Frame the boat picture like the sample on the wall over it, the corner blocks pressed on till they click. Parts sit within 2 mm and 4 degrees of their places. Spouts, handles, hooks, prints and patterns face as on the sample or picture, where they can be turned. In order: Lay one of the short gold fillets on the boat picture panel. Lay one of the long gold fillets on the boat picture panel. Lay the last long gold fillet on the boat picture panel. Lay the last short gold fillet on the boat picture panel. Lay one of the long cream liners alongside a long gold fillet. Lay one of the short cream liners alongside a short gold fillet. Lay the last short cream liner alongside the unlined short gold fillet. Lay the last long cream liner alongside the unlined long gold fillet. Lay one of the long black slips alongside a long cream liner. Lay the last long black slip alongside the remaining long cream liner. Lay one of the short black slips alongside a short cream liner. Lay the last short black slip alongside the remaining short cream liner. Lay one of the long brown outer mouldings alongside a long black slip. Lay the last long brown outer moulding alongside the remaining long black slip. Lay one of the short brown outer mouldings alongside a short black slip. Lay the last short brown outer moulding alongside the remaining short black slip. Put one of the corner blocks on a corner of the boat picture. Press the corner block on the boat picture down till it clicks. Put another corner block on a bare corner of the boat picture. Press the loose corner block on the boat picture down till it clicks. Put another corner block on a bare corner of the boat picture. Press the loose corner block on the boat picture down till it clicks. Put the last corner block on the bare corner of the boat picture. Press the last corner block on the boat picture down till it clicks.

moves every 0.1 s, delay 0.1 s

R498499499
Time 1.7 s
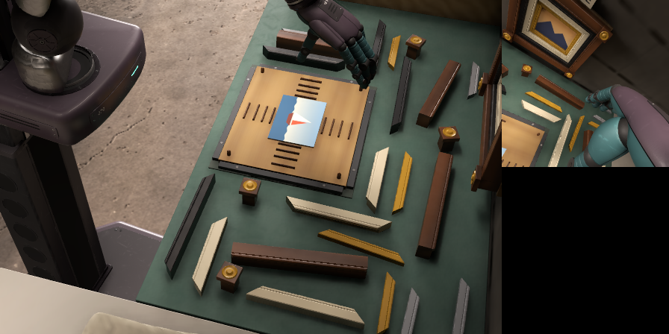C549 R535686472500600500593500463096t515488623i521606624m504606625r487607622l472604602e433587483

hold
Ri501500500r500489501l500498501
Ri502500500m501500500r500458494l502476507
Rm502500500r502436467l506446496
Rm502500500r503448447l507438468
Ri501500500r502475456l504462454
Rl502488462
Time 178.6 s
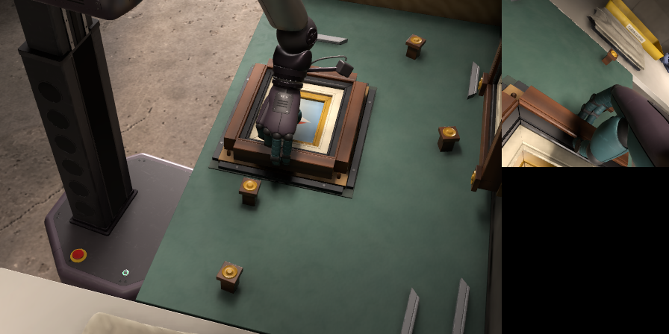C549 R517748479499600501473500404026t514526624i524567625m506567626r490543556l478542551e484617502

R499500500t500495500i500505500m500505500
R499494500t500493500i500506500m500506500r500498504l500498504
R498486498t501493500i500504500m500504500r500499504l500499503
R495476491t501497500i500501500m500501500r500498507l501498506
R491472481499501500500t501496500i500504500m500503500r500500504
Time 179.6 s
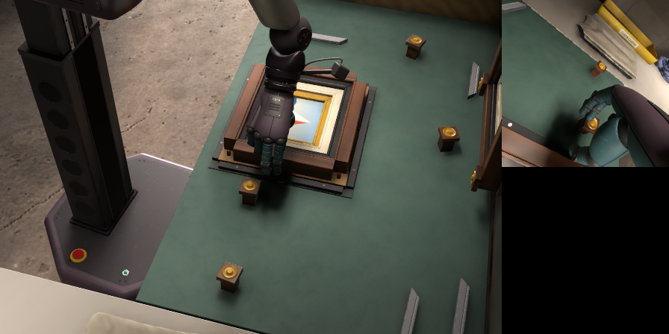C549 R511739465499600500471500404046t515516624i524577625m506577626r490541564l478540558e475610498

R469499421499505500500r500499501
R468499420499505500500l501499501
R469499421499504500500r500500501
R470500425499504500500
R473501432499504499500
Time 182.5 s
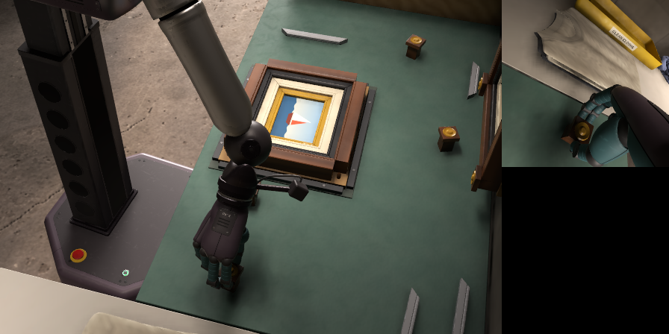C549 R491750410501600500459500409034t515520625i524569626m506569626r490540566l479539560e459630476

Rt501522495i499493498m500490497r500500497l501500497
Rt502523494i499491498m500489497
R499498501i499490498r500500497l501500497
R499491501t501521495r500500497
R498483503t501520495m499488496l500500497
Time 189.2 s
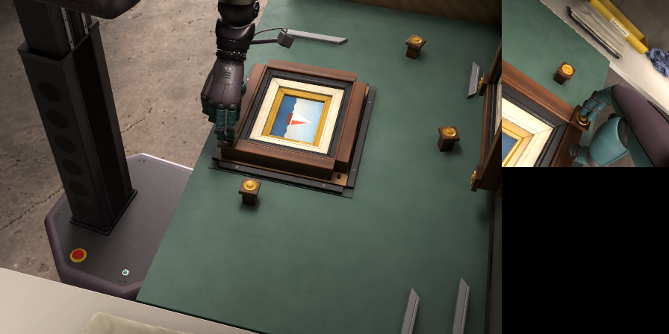C549 R490744493499600496475496403043t515517624i524575625m506575624r490540566l479539560e480609504

R500490500i500503501
R500487498i500502501
R501486491i500499500
R504488481m500499499
R508491465t500499500i500499499e483493489
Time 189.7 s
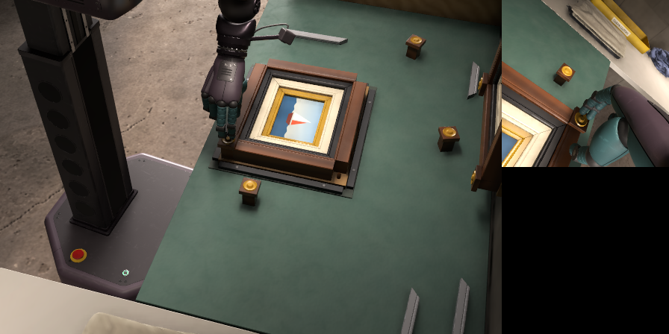C549 R490741492499600499475499403046t515517624i524578626m507578626r490540566l479539560e477605505

R513495448
R516498437
R517500432
R515505438
R512512450
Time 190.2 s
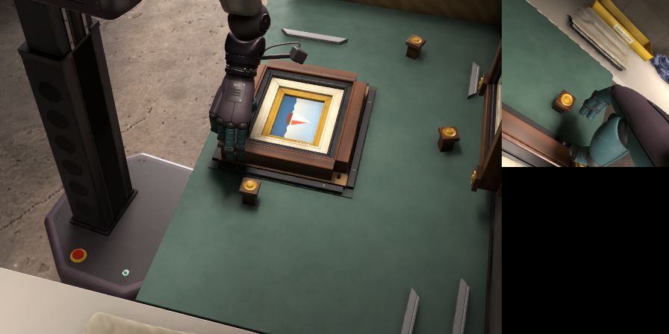C549 R496739470499600500475500403045t515516624i524577625m507577625r490540566l479539560e470605498

R508516466
R504518481
R502514492
R500508498
hold
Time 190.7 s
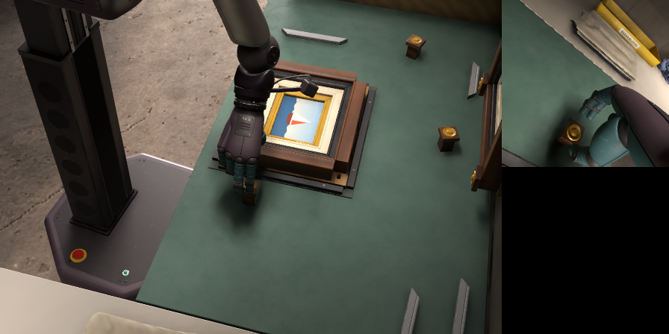C549 R499745459499600500475500403045t515516624i524577625m507577625r490540566l479539560e472612493

hold
R499500501
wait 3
R500505501
R500511501501500499500
R500514501
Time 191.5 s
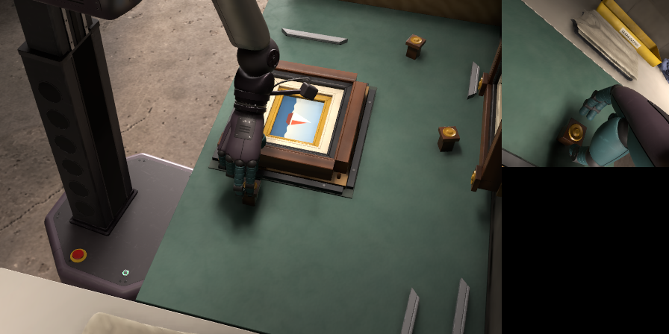C549 R499746459500600499476499403045t515516624i524577625m507577625r490540566l479539560e472612493

R499514501
R499509501
Rt500505500i500496500m499495500
hold
Ri500496500m500495500
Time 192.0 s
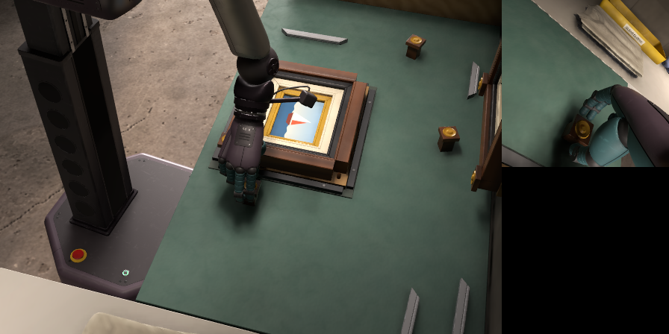C549 R500751459500600500476500403041t515518624i524575625m506575625r490540566l479539560e473616492

Rt500504500i500496500m500495500
Rt500504500i500496500m500495500
Ri500496500m500495500
Rt500499500i500499500m500501500
Rt500508498i500498499m500496498r500500499l500501499
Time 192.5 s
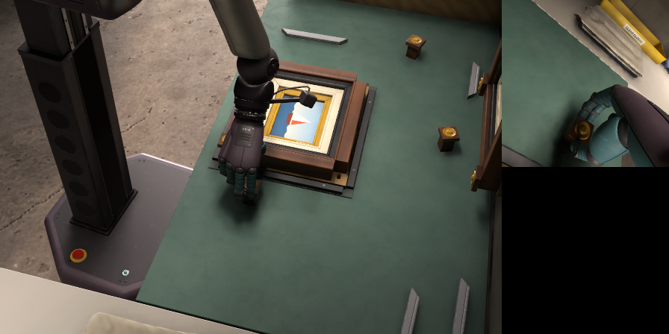C549 R500751459500600500476500403033t515522625i524570625m506570626r490540566l479539560e473616492

Rt501517496i499494499m500492497r500500497l501500497
Rt502523494i499491498m500489496
R499498500t501521495r500500497l501501497
R499491500i499490498m499488497r500500497l501501497
R499481501r500500497
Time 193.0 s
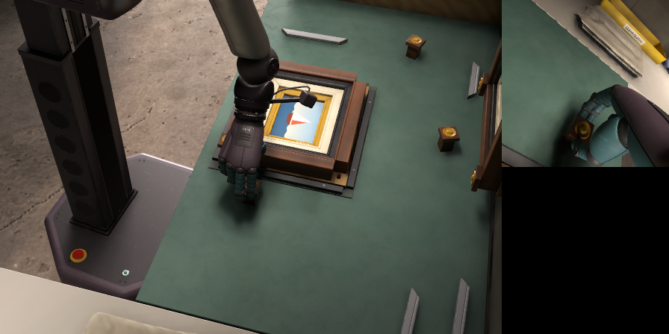C549 R500750459500600500476500403031t516524624i524570625m507570625r490540563l479539556e473616492

R500466509m499488496r500500497l500500498
R502456520
R504453539r500501497l500500498
R507457558
R508470578e505474533
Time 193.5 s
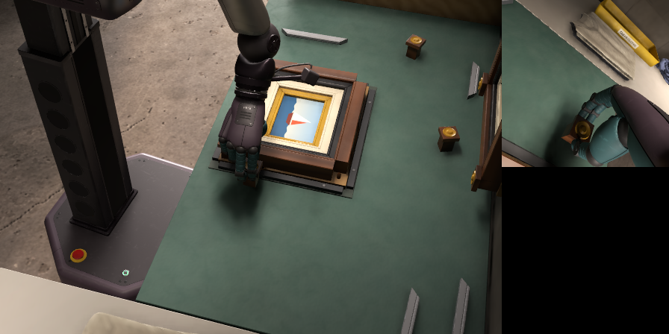C549 R500738464501600500475500403031t515524624i523570625m506569626r490540559l479540554e470605497

R509483590m500489496r500501498l500501499
R508493596
R508498595
R506499591r499501499l500501499
R505500587
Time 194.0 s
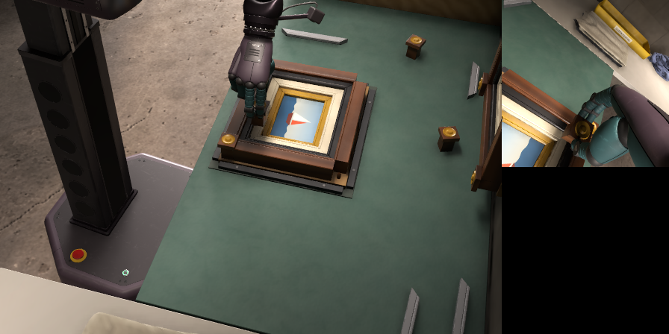C549 R504730498501600500475500403030t515524624i523569625m506569625r490541557l478541552e475598511

R503500582501501500500
R502500577
R501500571
R500500566
R498500559500501501500
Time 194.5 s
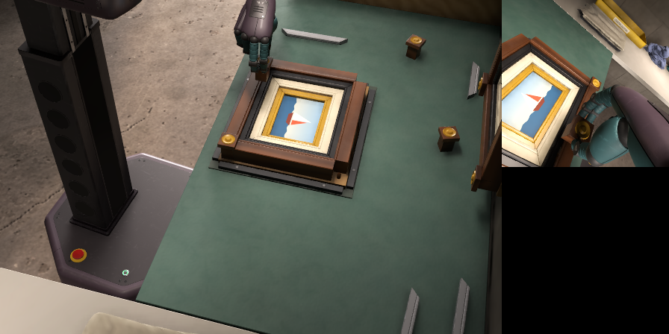C549 R506730531501600500475500403030t515524624i523569625m507569625r490542556l478542551e486601525

R497500552
R496499541
R496500530
R497504519
R498510510
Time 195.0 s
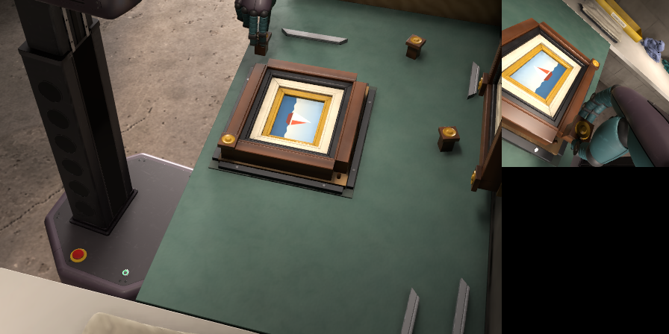C549 R505731552500600500474499403030t515524624i523569625m507569625r490542556l478542551e494605536

R499519504
R499526501
R499527500
R498523500
R498515500
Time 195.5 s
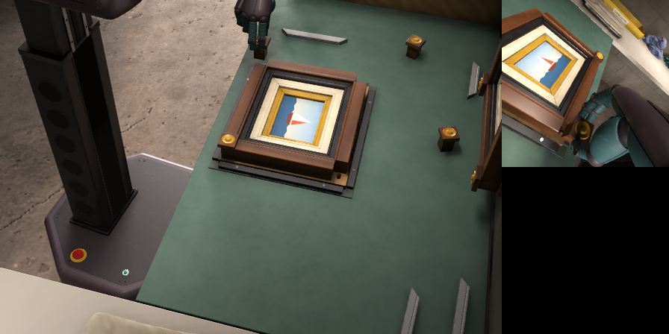C549 R505738554499600500474500403030t515524624i523569625m507569625r490542556l478542551e498611538

hold
hold
hold
hold
R500500496501499499500
R501501494501498499500
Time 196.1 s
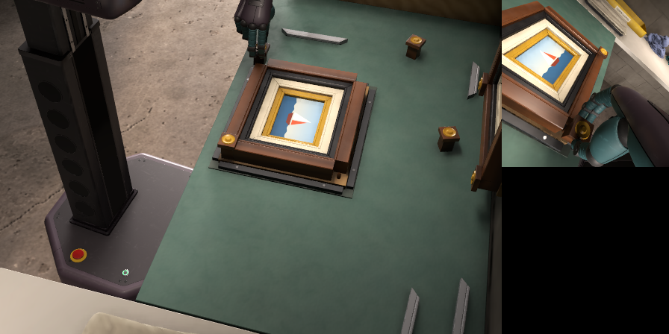C549 R505742554500600500474500403030t515524624i523569625m507569625r490542556l478542551e500615539

R501503492501498498500
R501505492
R501507494
R500508497t501516496i499493498m499492497r500501500
R499509498t500505499i500498499m500497499
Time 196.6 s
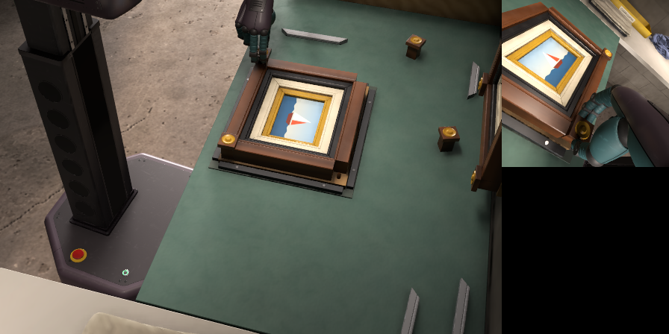C549 R506744551501600501476501403031t515523624i523569625m506569625r490542556l478542551e500615537

R499508499500499500500t500499500i500501500m500501500r500499500
Rt500497500i500503500m500503500r500499500
Rt500496500i500505500m500505500
R499496500t500495500i500506500m500507500r500500503l500498504
R498492500i500504500m500507500r500499503l500499503
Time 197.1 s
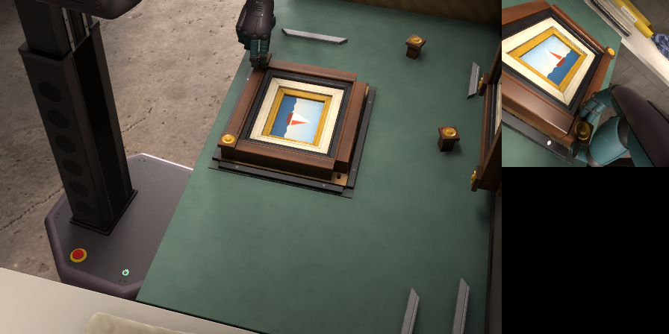C549 R506746551501600501477501403038t515520624i523574625m506572625r490542556l478542551e501617538

R499488500500500501500t500498500r500499507l501498506
R499486500m500500499
R501488505m500499500l500500503
R502492511r500500502l500500502
R503496517t500501500m500499500r500500502l500500502
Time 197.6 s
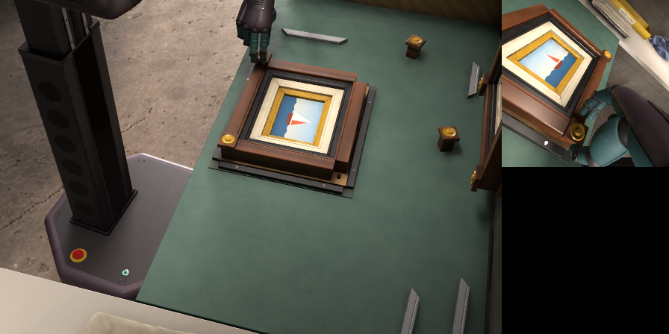C549 R506742552500600501477501403045t515517624i523576625m506577625r490540563l478539558e499614537

R504499519499500500500r500500502
R503501516
R502503511r500500501
R500506505
R499509502
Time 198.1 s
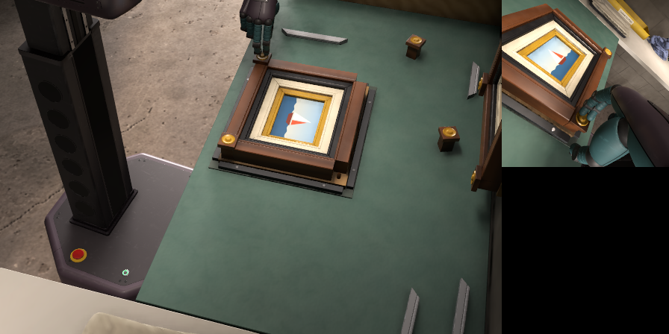C549 R507742558500600500477500403044t515517624i523576625m506576625r490540566l478539559e501616541

R499511500
R499512500m500501501
Rm500502502
R499510501502500500500
Rm500502503
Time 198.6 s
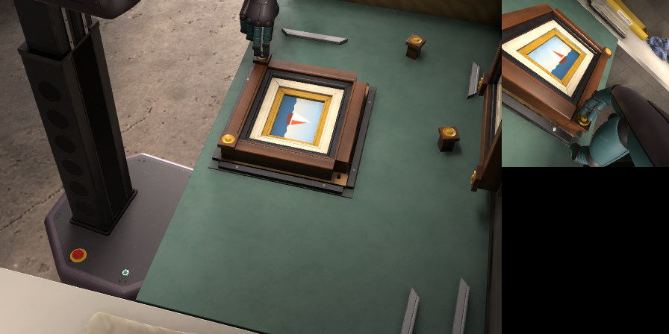C549 R507744558500600498476498403043t515517624i523576625m506575623r490540566l478539559e502618543

Ri500501501m500503503
Rm500503504
Ri501501501m500504504
R499505501i501501501m500504504
R499496501m500504504
R500490501m500504505
R501487500503499499500m500504504
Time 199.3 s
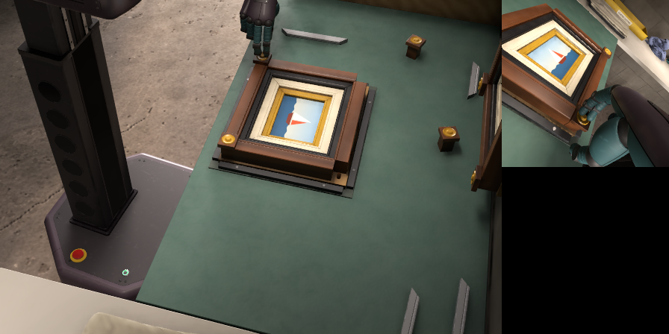C549 R508743559500600499476499403044t515517624i524577626m506577627r490540566l478539559e502617542

R507487500502497499500i499499500
R517488502501493499500m500498498
R534491505500487500500t500499500i499501500m500498497
R551495507500480500500
R566497509500475500500
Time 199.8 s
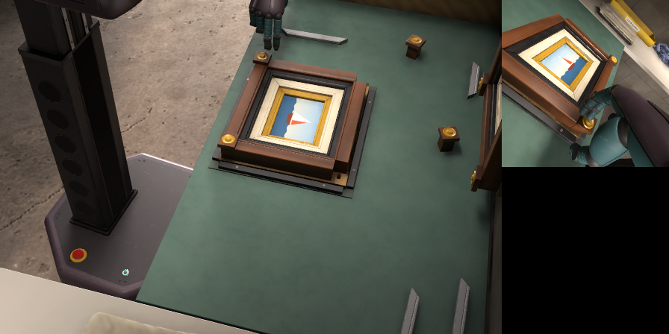C549 R514739560500600500485500401045t515517624i523577626m506577626r490540566l478539559e500614542

R576499510500471500500
R582499511500469499500
R584499512500467499500
R585499512500467499500
R585499512500467499500
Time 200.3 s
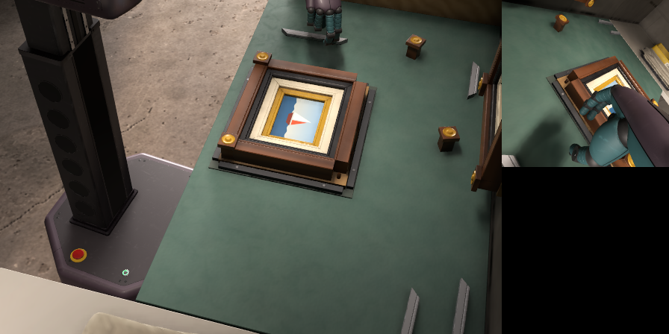C549 R549739565499600500530501405046t515517624i523578626m506578626r490540566l478539559e503620544

R586499512500467499500
R586499512500467499500
R583499511500468499500
R577500510500470498500
R565505508500475498500
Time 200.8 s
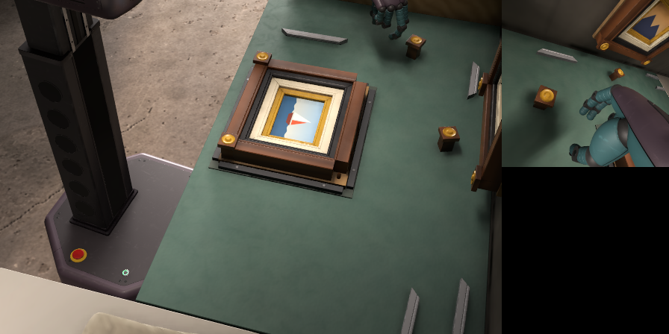C549 R580739570498600500565501424046t515517624i523578626m506578626r490540566l478539559e507629545

R550512506500480498500
R533517504500487499500
R518518503500492499500
R508514502
hold
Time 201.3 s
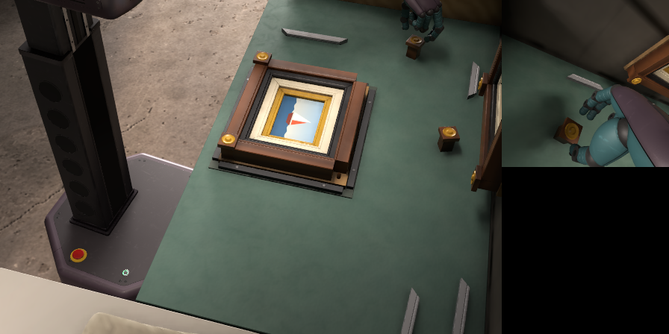C549 R597744573499600500581501441046t515517624i523578626m506578626r490540566l478539559e510642547

hold
hold
R498500499
hold
R498501499
R498505500501500500500
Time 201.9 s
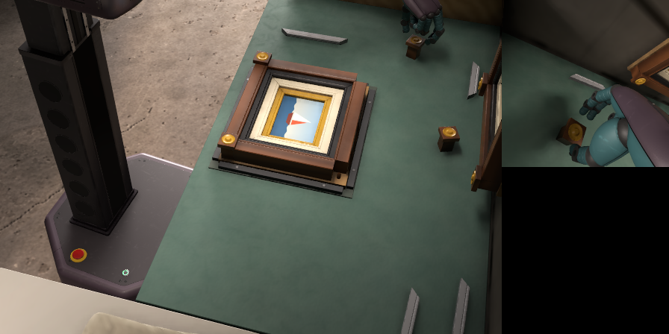C549 R598745573500600500581500441046t515517624i523578626m506578626r490540566l478539559e511644548

R498511501
R498513501501499500500
R499512500
R499508500
Rt500505500i500494500m500494500
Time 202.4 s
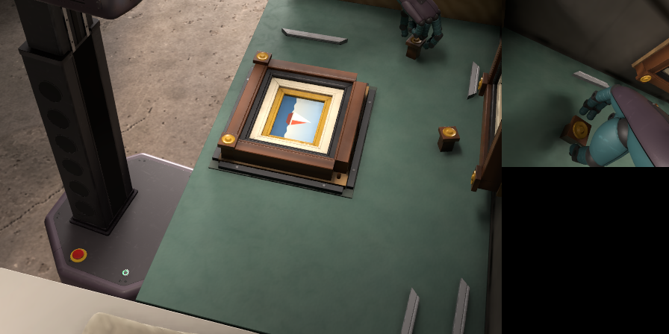C549 R598750573500600501581501442046t515517624i523578626m506578626r490540566l478539559e511647548

R498501500
Ri500494500m500494500
Rt500504500i500493500m500494500
R499499499t500504500i500494500m500494500
Rt500499500i500498500m500497500
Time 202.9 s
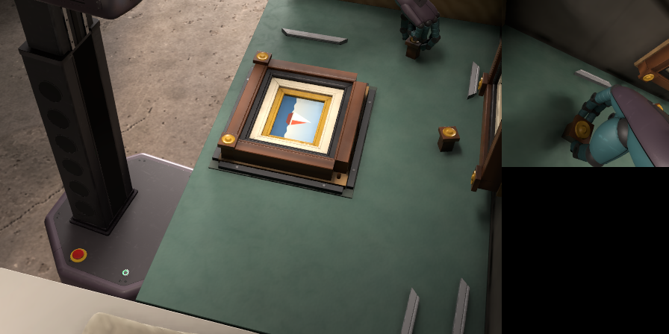C549 R597751573500600501581501442034t515521625i523570626m506570626r490540566l478539559e511648548

Rt501508498i500496498m500497498r500500499l501500499
Rt501517496i499493498m500494497r500500497l501500497
R498498500t502524494i499490497m500491496
R498491499t502522495r500500497
R497483498i499488497m499490496r500500497l501500498
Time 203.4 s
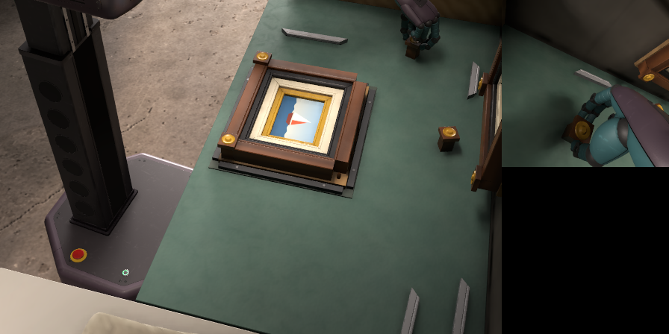C549 R597751573500600501581501442031t515523624i523569625m507569625r490540563l479539557e511647548

R491475492500498499500l501501498
R484471484500495500500r500500497l501501498
R472475472500492500500m500490497r500500497l500500498
R461483461500488500500
R450492450500485500500t502522494r500501497l500500498
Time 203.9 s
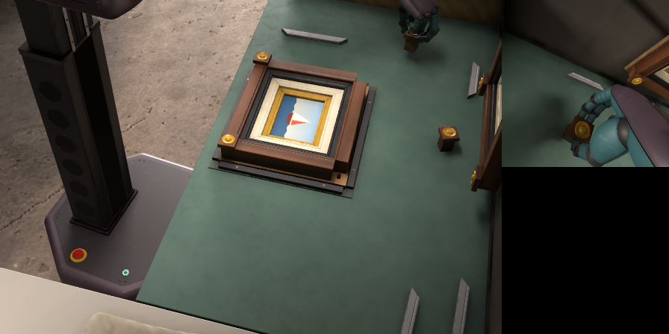C549 R594742569500600501584500445031t515523624i524568625m506568625r490540560l479540554e509637542

R443496444500483500500
R441499442500483500500
R443500446500484501500r500501499l500501499e469470452
R451501455501486501500
R462502466501489501500
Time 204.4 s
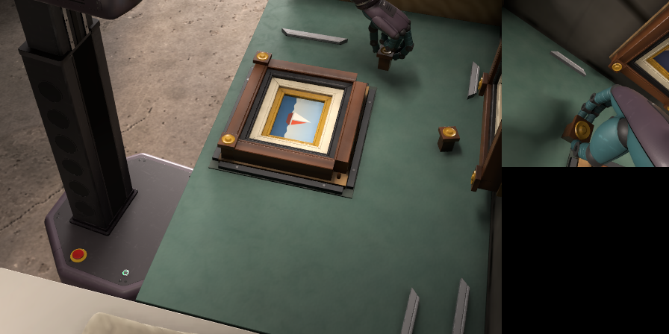C549 R571741546500600500594500467030t515523624i524568625m507569625r490541557l479541552e496619520

R475503478r499501499l500501499
R486503488500496500500
hold
R497501498
hold
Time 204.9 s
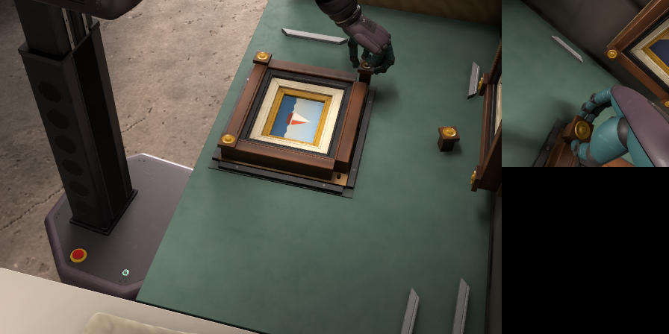C549 R564742538500600501597500475030t515523624i524568625m507569625r490542556l478542551e493618513

hold
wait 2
R498500498501501501500
R497501497501501502500
R496503496501501503500
R496505496501501503500
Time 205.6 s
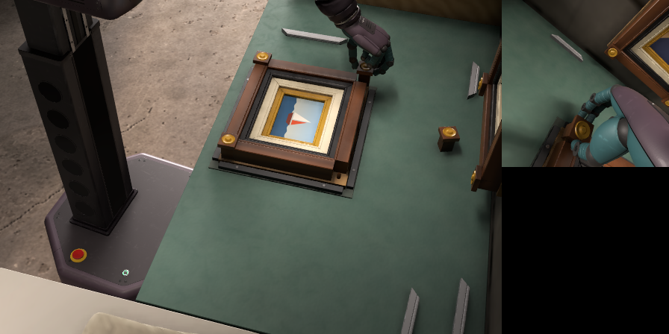C549 R563742538499600501597501474030t515523624i524568625m507569625r490542556l478542551e493618513

R496507497
R497508498t502516496i499491498m499492497r500501500
R498508499t501506499i500497499m500497499r500501500
R498507499t500499500i500501500m500501500r500499500
R499505499t500497500i500503500m500503500r500499500
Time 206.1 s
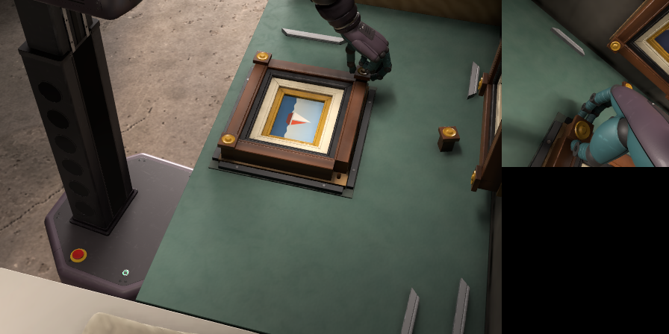C549 R562745537496600502596504473032t516522624i524569625m507569625r490543556l478542551e494620514

R499502500t500495500i500505500m500505500
R499497500499500499500t500495500i500508500m500507500r500499504l500498504
R498492500499500498500t500497500i500505500m500505500l500499503
R498488500498500497500r500499507l501498506
R497486500t500501500l501499504
